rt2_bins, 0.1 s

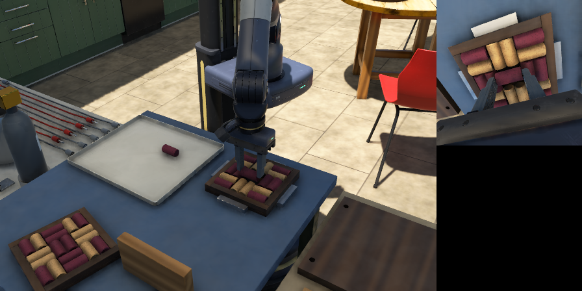R 412 -379 59, 1 1 -100, -96 -27 -1, 47. Base. Camera 1019 -954 692, -65 51 -56, 63 77 -3

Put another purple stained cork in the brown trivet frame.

0 127 128 124 128 128 128 157 128 128 128
